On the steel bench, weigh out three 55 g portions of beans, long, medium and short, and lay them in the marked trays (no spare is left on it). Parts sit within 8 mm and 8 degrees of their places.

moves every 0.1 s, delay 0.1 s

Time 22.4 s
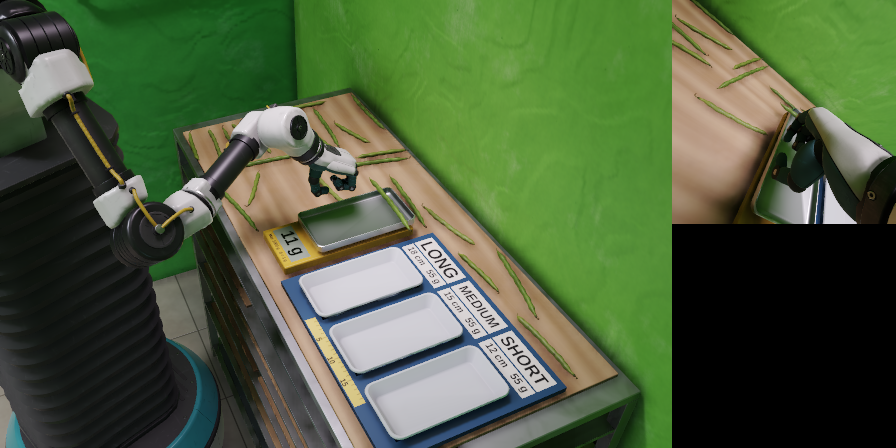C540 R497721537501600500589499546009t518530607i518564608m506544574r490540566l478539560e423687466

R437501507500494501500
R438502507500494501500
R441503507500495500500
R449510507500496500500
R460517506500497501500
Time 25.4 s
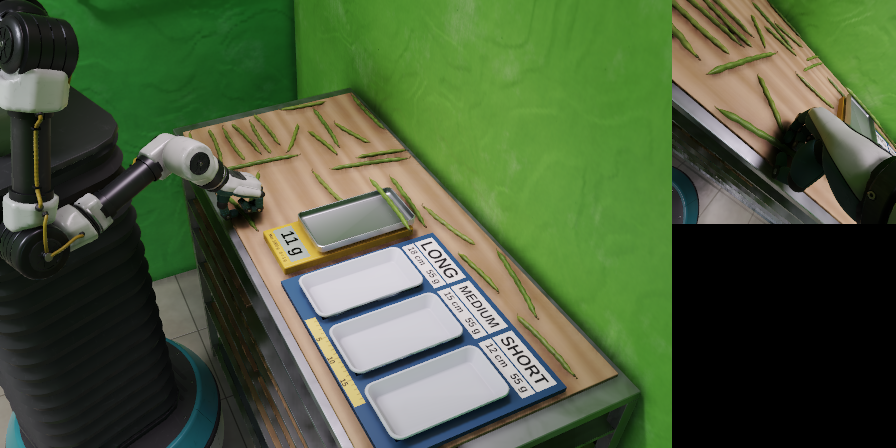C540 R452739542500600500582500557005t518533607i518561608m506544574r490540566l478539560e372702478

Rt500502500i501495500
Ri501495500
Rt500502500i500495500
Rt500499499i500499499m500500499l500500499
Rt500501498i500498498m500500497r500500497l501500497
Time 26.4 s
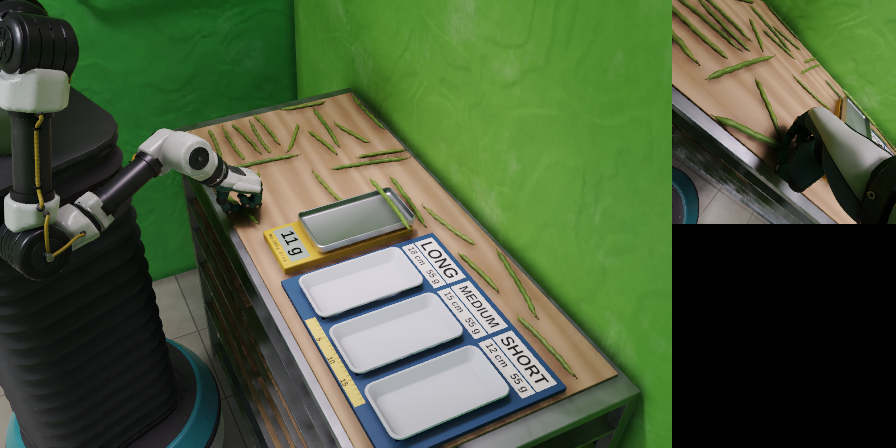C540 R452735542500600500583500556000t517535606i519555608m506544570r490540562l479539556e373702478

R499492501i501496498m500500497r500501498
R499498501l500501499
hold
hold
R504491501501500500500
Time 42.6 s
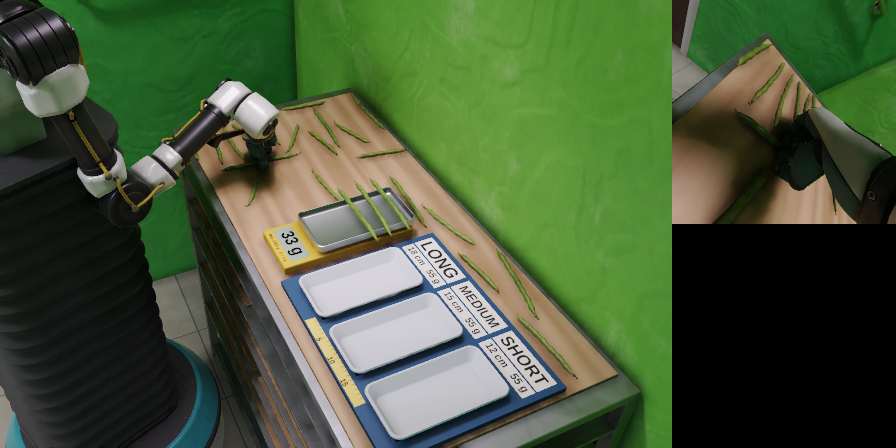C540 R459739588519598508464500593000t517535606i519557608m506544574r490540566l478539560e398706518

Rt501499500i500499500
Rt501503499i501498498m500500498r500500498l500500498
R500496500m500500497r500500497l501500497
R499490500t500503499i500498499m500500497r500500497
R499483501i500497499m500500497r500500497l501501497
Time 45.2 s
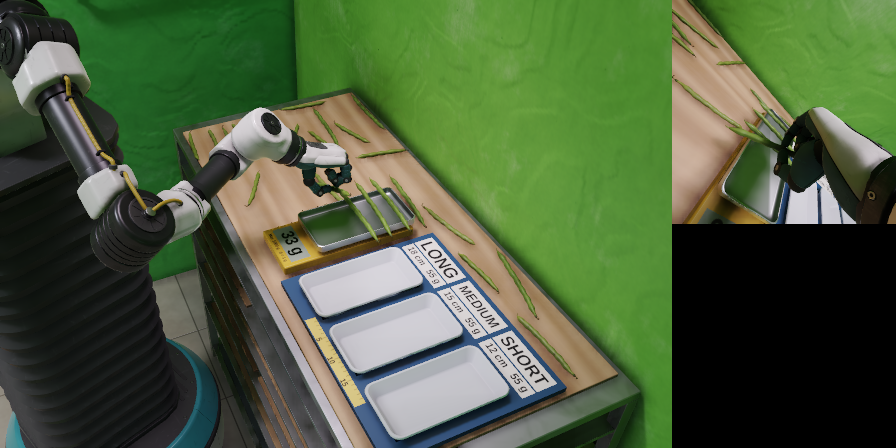C540 R502713526527596493586479547000t518535606i519555608m506544567r490542560l478541554e426668449

R503524496
R500515501i501497499
Rl501499501
Rm500500501
R500499500500501500500r500499501
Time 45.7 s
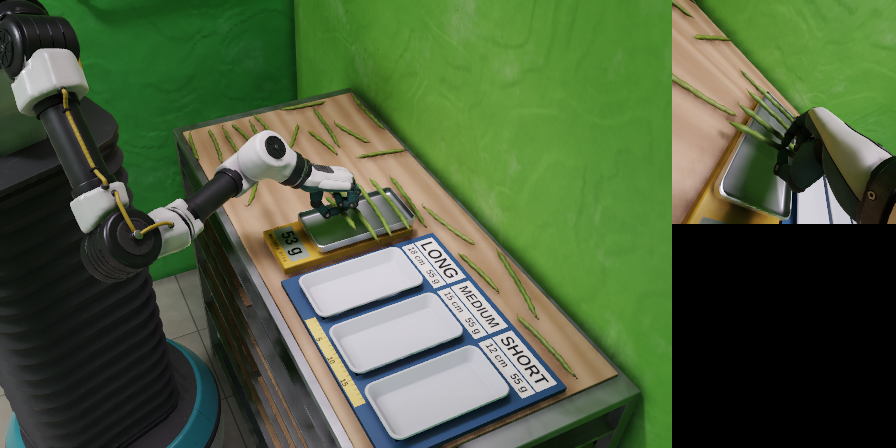C540 R505722522528595490589477539000t518535606i519555608m506544567r490542559l478541554e418681455

hold
hold
R500503502
R501507502
R501508501
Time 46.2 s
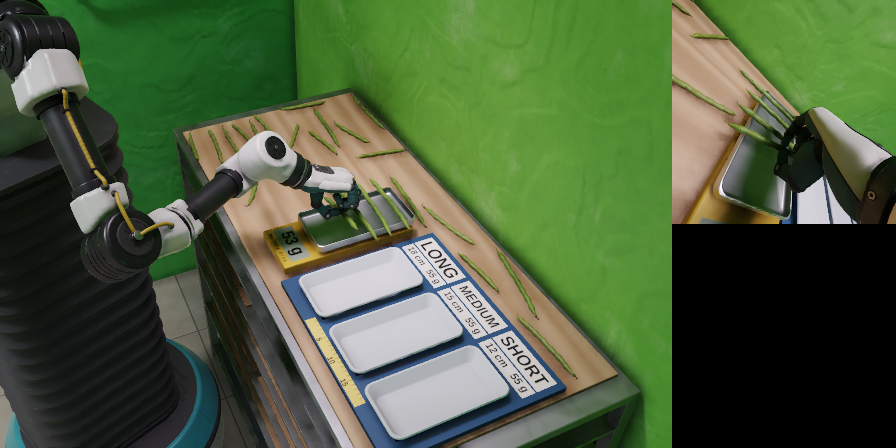C540 R505723522528595490590477538000t517535606i519555608m506544568r490541560l479540555e417683456

R501507501
R500504501
hold
hold
hold
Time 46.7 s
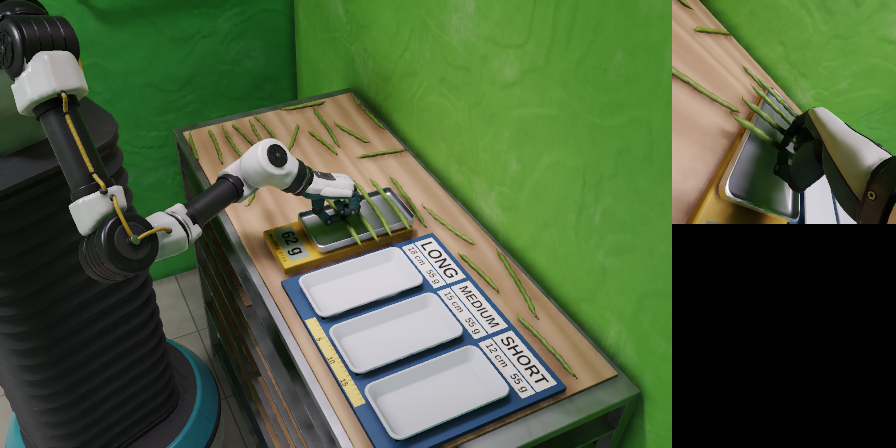C540 R506726522528595490590477538000t517535606i519555609m506544568r490541560l479540555e416685458

Rt500501500i500498499
Rt500501500i500499500
Rt500498500i500502500
Rt500496500i500504500
Rt500493500i499510499m500500501r500500501l500500501
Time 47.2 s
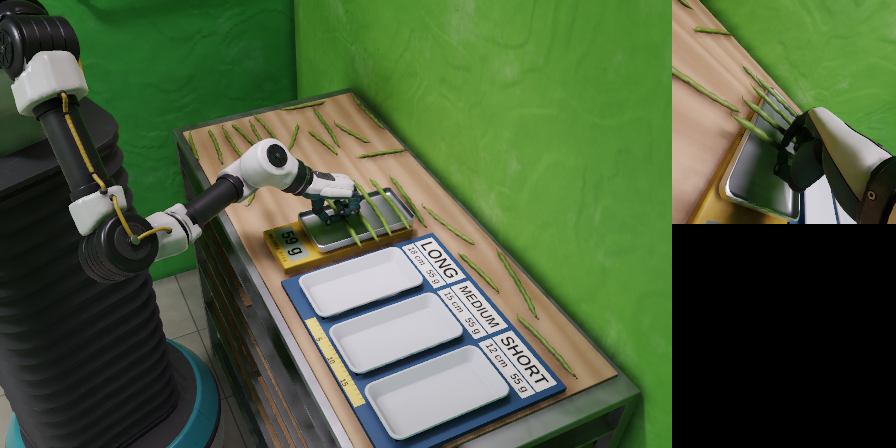C540 R506726522528595490590477538000t517534607i519555609m506544568r490541560l479540555e416685458

Rt500497500m500500504r500500502l500500502
Ri499505500m500500505
Ri499501500m500500504r500500502l500500502
R499495504m500500503r500500502
R499485512500500501500r500500502l500500502
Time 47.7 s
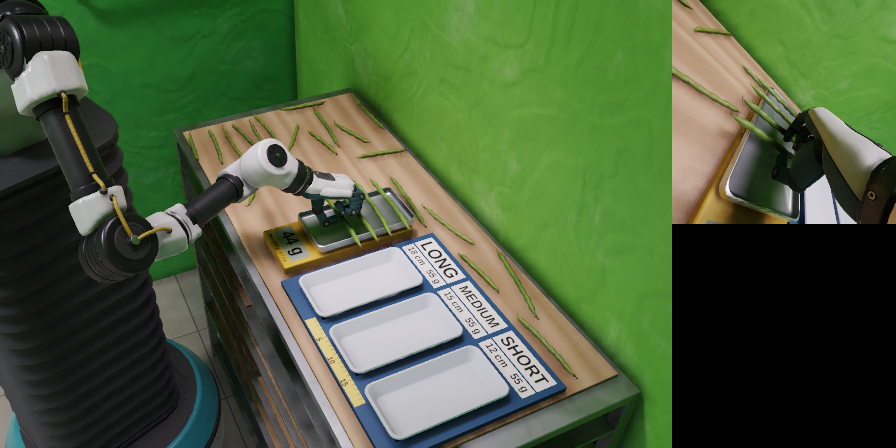C540 R506726522528595490590477538009t517530607i518564608m506543573r490541563l478540557e416685458

R498480524501500502500r500500502
R496486540501500503500
R495495553501500504500r500499501l500500501
R494500560501500504500r500499501
R494501563501500505500l501499501
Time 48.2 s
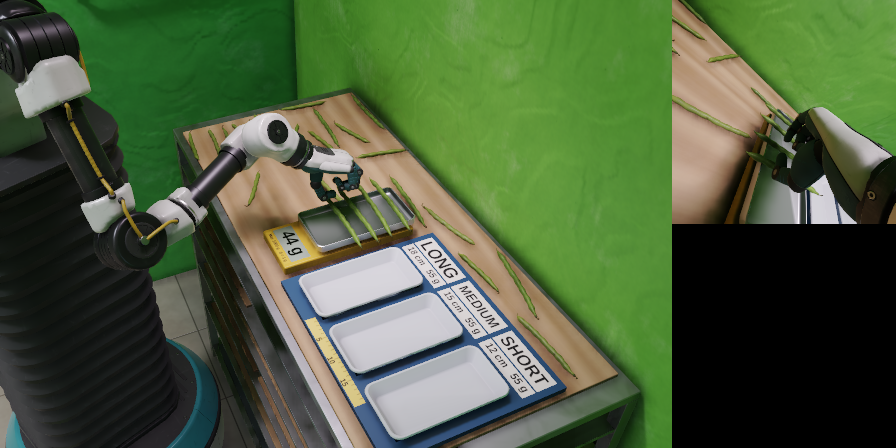C540 R504720538524597492591481538009t517530607i518564608m506543574r490541565l478540559e414697479

R494502563501500505500
R494502562502500504500
R493503560502500504500
R493502560502500505500
R493502561502500505500
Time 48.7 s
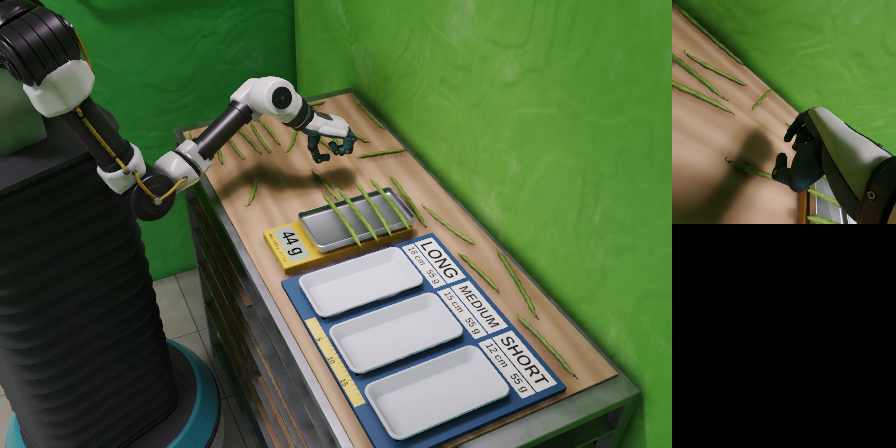C540 R500723575514599495592489537009t517530607i518564608m506543574r490540566l479539560e409702528

R493502561502500504500
R493502561502501504500
R493502560502501504500
R494502559502500504500
R494504555502500504500
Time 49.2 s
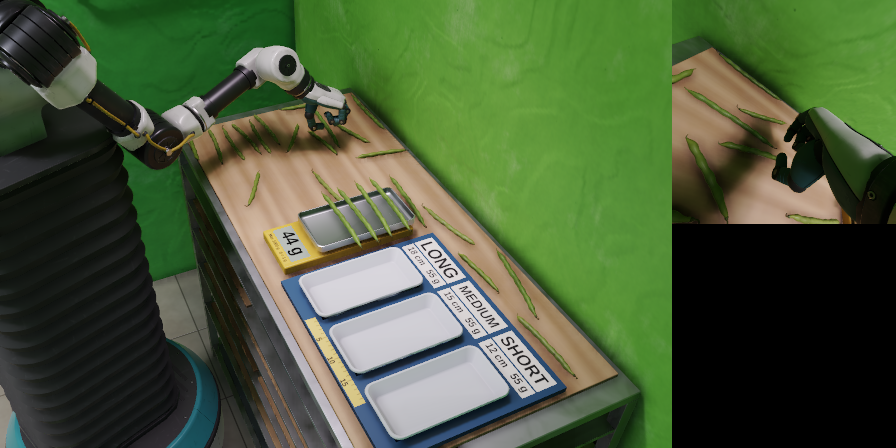C540 R497725608505600497593496536009t517530607i518564608m506543574r490540566l479539560e411689553

R494507548502500504500
R494511538502500503500
R496516522
R497518508
R499511501
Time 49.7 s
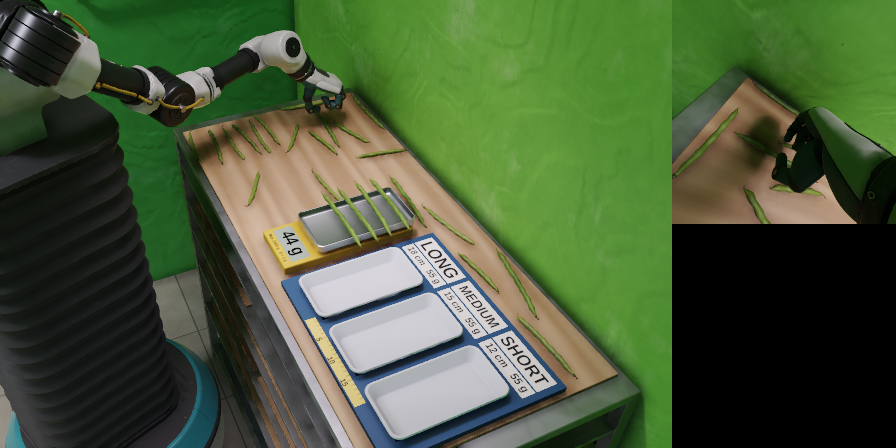C540 R494730629500600499593500536009t517530607i518564608m506543574r490540566l479539560e415679562

hold
hold
R498499499
hold
R498500500
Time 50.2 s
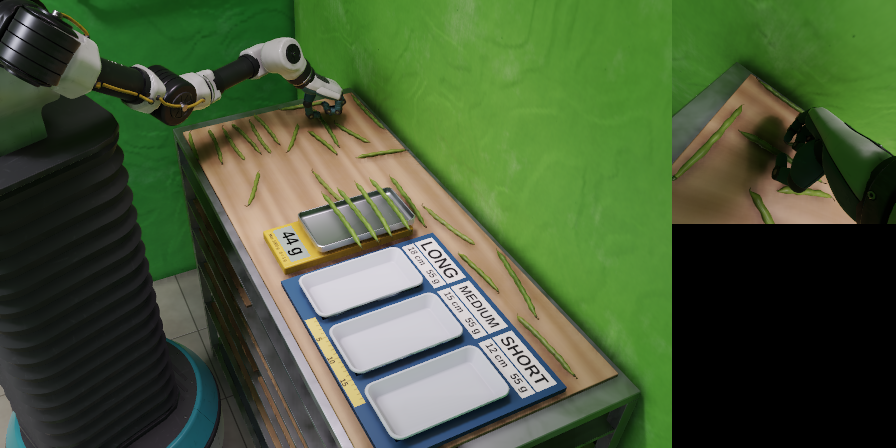C540 R494733629500600500593500536009t517530607i518564608m506543574r490540566l479539560e416678562

R498506500
R498512499
R499512499
R499509499
hold
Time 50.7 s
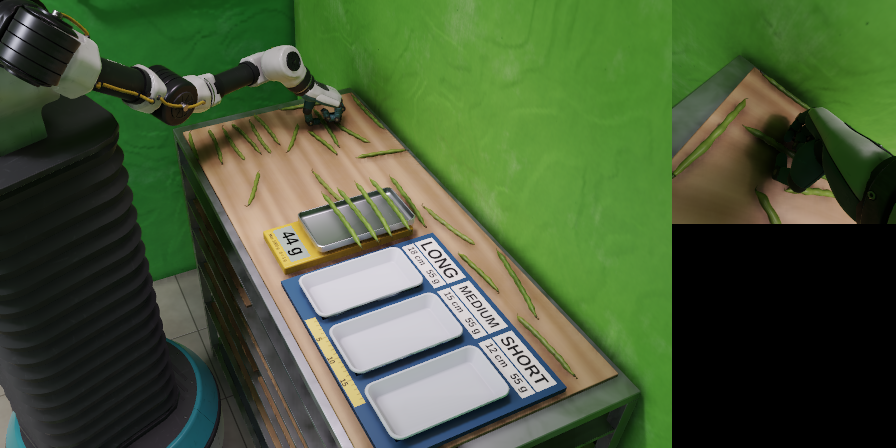C540 R494738629500600500593500536009t517530607i518564608m506543574r490540566l479539560e416678562

hold
R498499500
hold
Rt500505500i501495500
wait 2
Ri500495500
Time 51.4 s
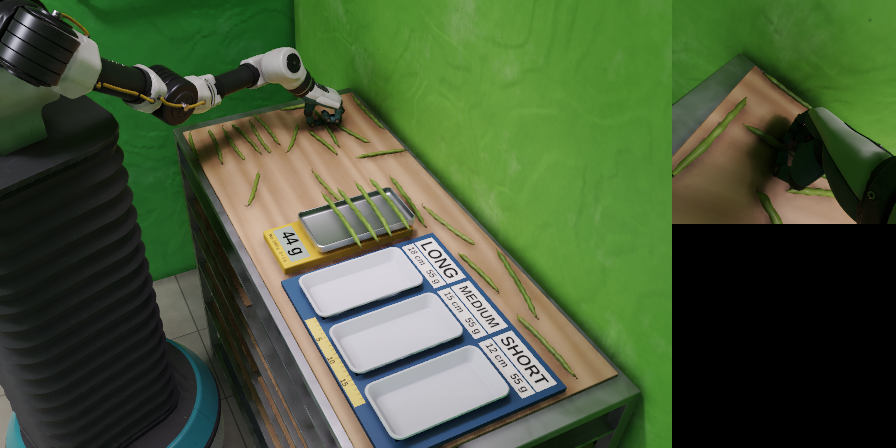C540 R494739629500600500593500536003t517534607i518560608m506543574r490540566l479539560e417678562

Rt500501500
Rt500502500i500495500
Rt500503500i500498500
Rt500499499
Rt500501498i500497498m500500498r500501498l500500498
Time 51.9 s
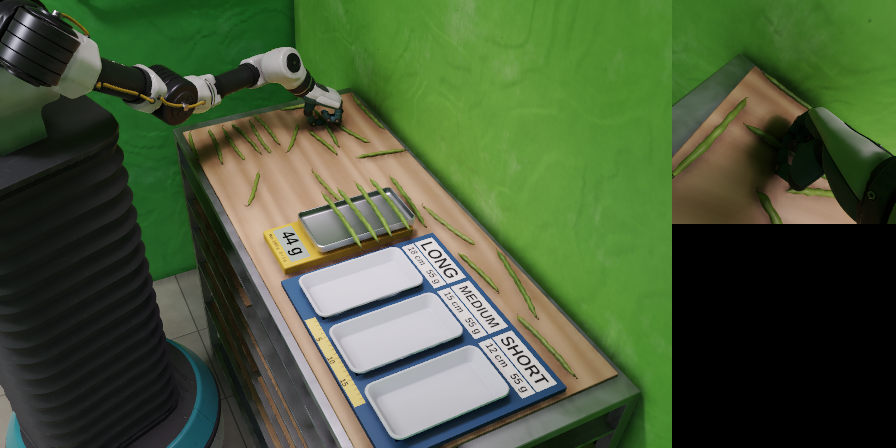C540 R494739629500600500593500536000t517536607i518557608m506543574r490540566l479539560e417678562

Rm500500497r500500497l500500497
R499497500t501503499i501497499m500500497
R499488500m500500497r500500497l501500497
R499476500m500500497r500500497
R499465500t500503499i500497499m500500497l500501498
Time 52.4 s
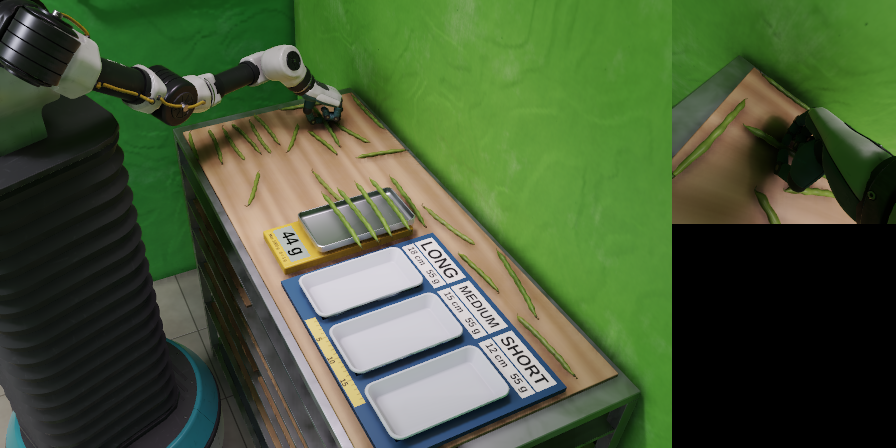C540 R494736629500600500593500536000t518535606i519556608m506543570r490540562l479539556e416678562

R498461500m500500497r500501498
R498463500m500501498l500501499
R499470500
R499482500
hold
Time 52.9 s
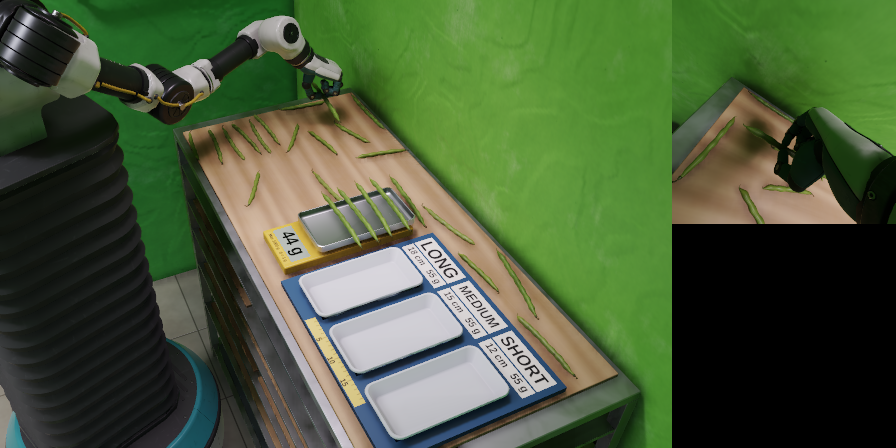C540 R494719629500600500593500536000t517535606i519556608m506544566r491541560l479540554e415678563

hold
hold
B500499498
B499496488
B497492471
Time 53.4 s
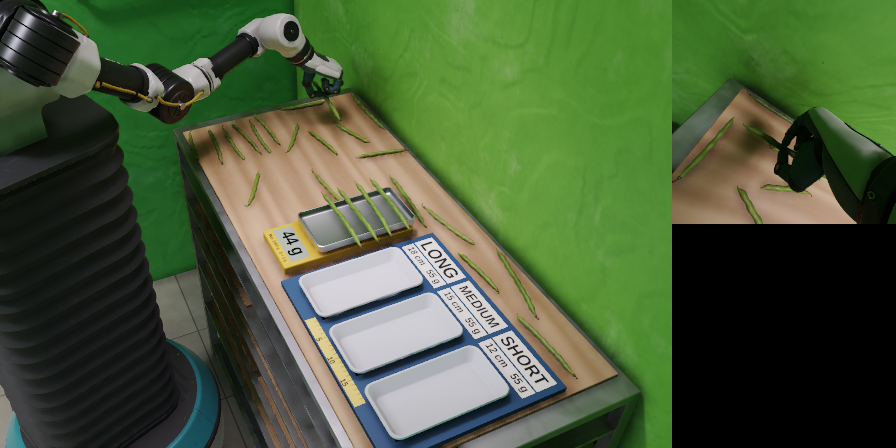C540 R496719626500600500594500535000t517535606i519556608m506544566r491541560l479540554e415678562

B495487455
B494483445
B494482441
B494484446
B496487458
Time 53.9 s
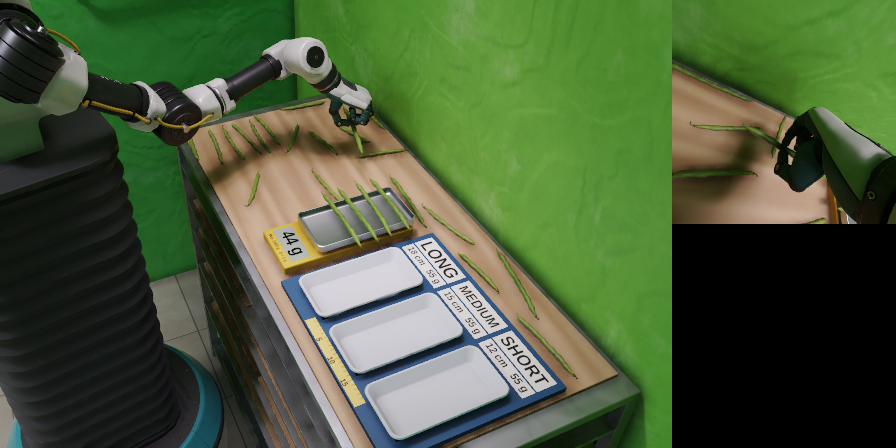C540 R513719591500600500598500518000t517535606i519556608m506544566r491541560l479540554e421678545

B498493475
hold
hold
hold
hold
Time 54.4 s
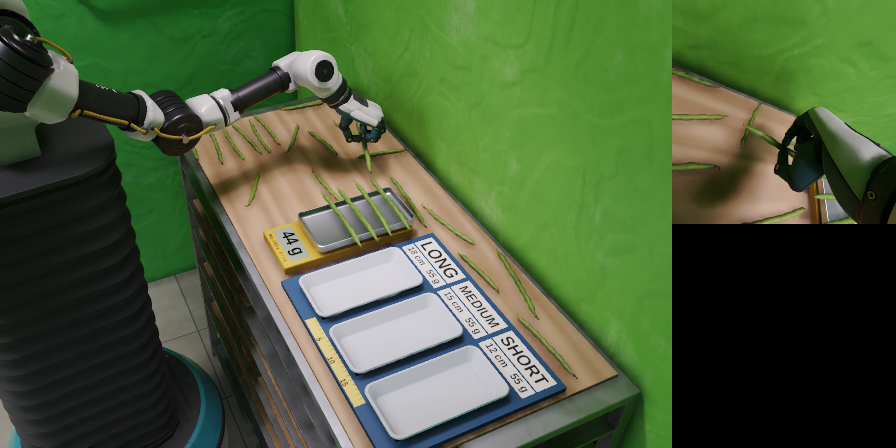C540 R516719580500600500599500512000t517535606i519556608m506544566r491541560l479540554e423678536

hold
hold
hold
hold
hold
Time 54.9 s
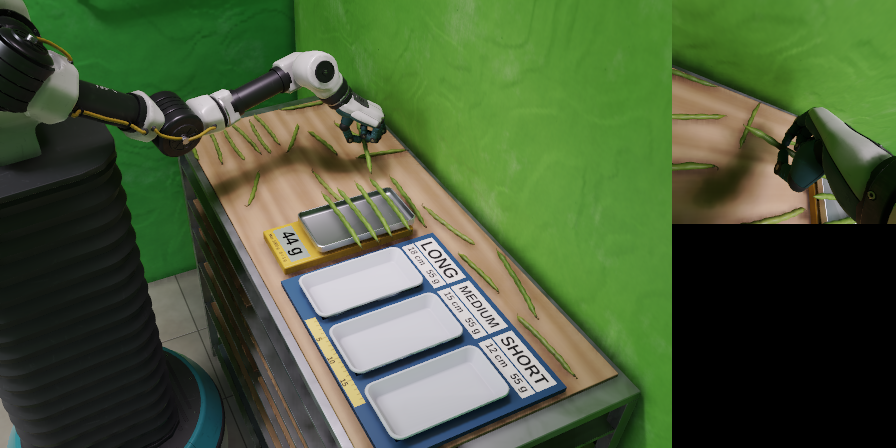C540 R517719579500600500599500512000t517535606i519556608m506544566r491541560l479540554e423678536

hold
R493497485504498500500
R486495469507496499500
R482494458509494499500
R479493454510493499500
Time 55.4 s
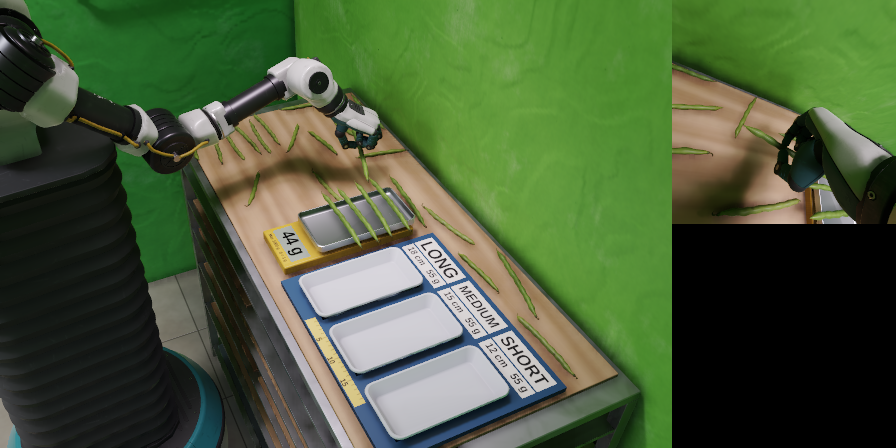C540 R512718568501600509599498517000t517535606i519556608m506544566r491541560l479540554e417689528

R478493450509492499500
R476492447506491499500
R475491445501491498500
R474491445496491496500
R474495447492492495500
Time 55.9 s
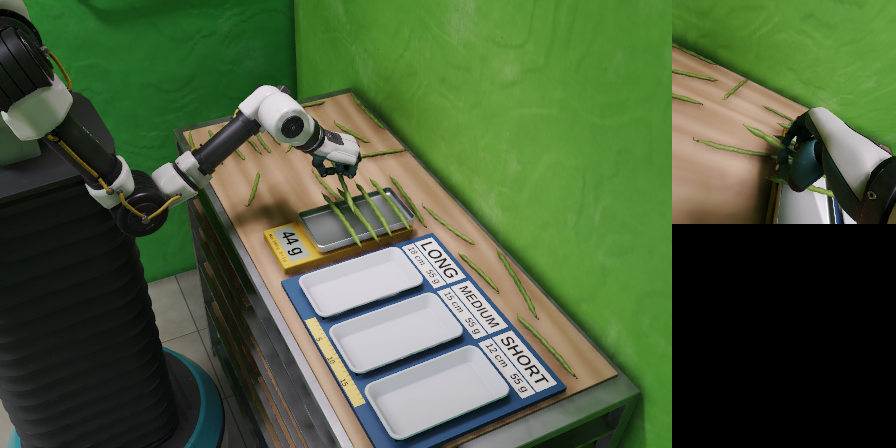C540 R501715543502599517595493530000t517535606i519556608m506544566r491541560l479540554e410701505

R476502451491493494500
R482513463492495495500
R489523479495497497500
R495526491497499499500
R499522498
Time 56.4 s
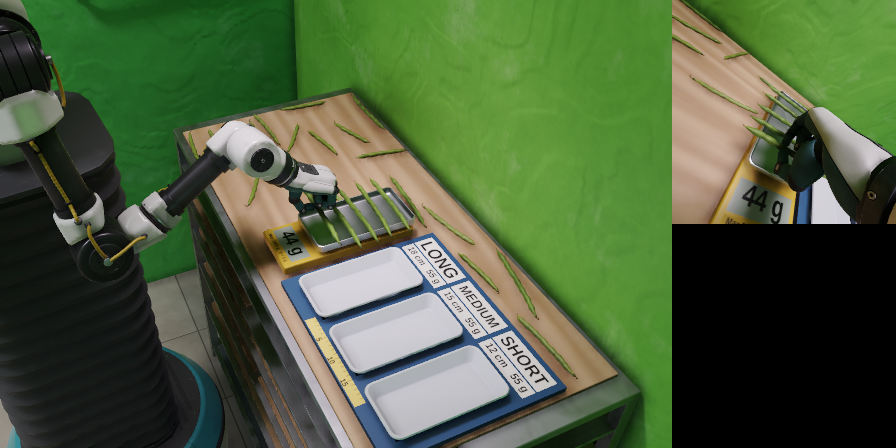C540 R492723522510599505591489540000t517535606i519556608m506544566r491541560l479540554e398706480

R500514501
hold
hold
hold
Rt500501500i500498499
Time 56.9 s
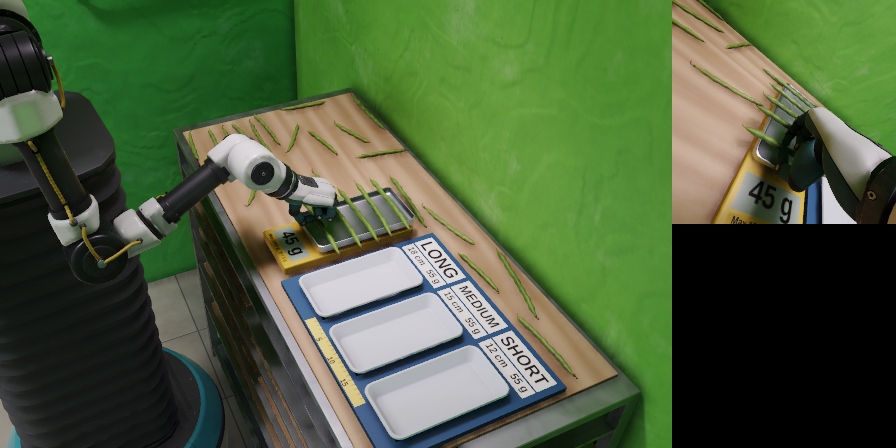C540 R492727522509599504591490540000t517535606i519556608m506544566r491541560l479540554e396706480

Rt501500500i500499500
Rt500498500i500502500
Rt500496501i499505500
Rt500494501i499508500m500500502r500500502l500500501
Rt500496500m500498504r500499504l500499503
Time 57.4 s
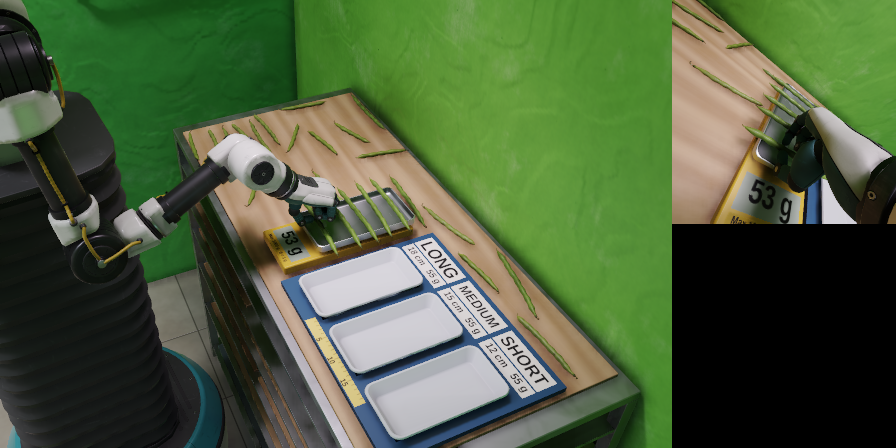C540 R492727522509599504591490540005t518532607i518559608m506544566r491541560l479540554e396706480

Rt500499499m500499505r500499504l500499504
Rm500500505r499500504l500499504
R499494501r499500502l500500502
R499484501m500500502r500500502l500500501
R500476500r500500501
